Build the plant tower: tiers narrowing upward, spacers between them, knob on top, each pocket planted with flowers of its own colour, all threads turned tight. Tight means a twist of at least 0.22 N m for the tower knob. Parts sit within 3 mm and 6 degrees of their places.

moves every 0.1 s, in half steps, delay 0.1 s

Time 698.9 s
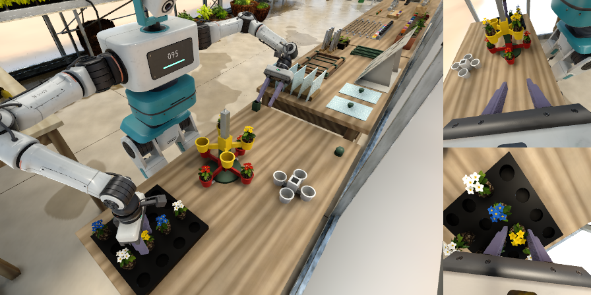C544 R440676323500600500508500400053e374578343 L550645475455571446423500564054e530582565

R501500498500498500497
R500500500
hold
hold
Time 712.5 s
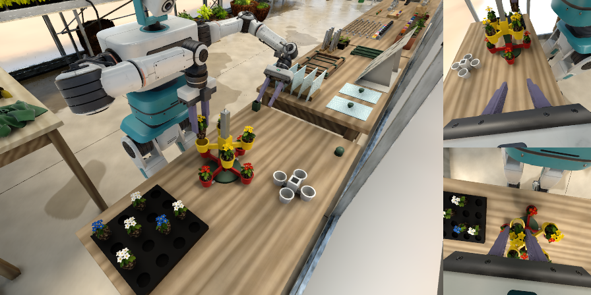C544 R481627406500600500565500576042e432557349 L550645475455571446423500564054e530581565

hold
R498510499
R498526499
R500544500
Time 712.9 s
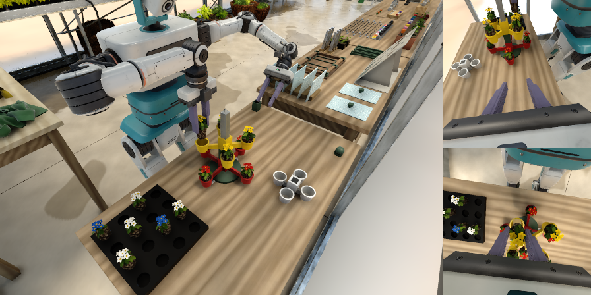C544 R481628406500600500565500576042e431557349 L550645475455571446423500564054e530581565

R500556500
R500552500
R498540499
R500524500
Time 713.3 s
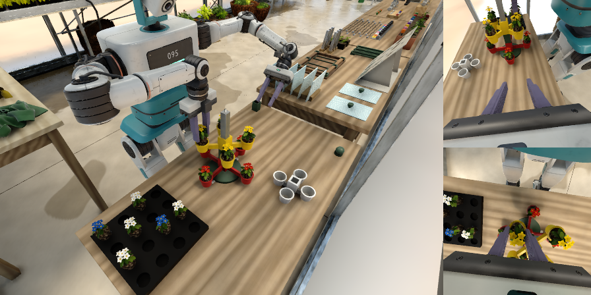C544 R481639406500600500565500576042e433563348 L550645475455571446423500564054e530581565

R501512498501500498511
R500506500
hold
hold
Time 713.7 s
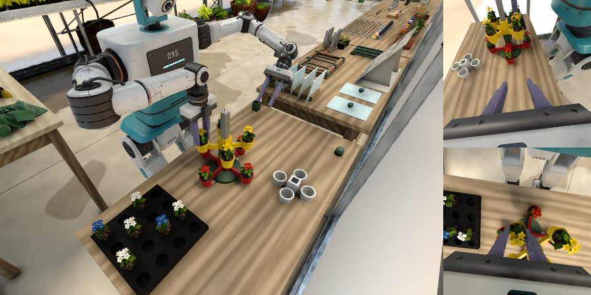C544 R481642406501600501565499576043e433565348 L550645475455571446423500564054e530581565

hold
hold
R500486500 L499504512501512498500
R500470500e496476505 L497512526502526497500
R501446498 L498520547505544494500
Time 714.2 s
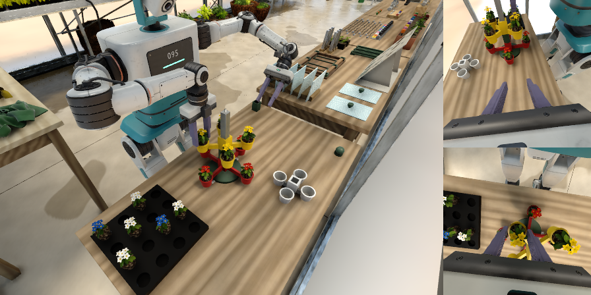C544 R481641406501600501565499576053e433565348 L549645476453571448426500567054e530581565

R499428494 L496526566506560492500
R492428478 L497530574506570489500
R485440455 L499532578506574489500
R476464430 L502532581504574488500
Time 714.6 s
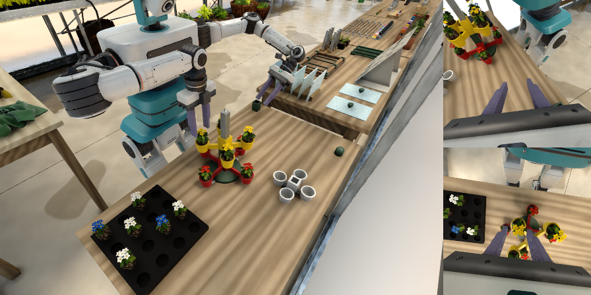C544 R480627404501600501565499576053e429557348 L549651489441576473460501592054e537580558

R470488410499500502500 L504532579503574487500
R466512404e419524474 L505532578500576487500e507486491
R467530403e419528480 L508530577500576487500
R469542404e424534483 L510528574497572488500
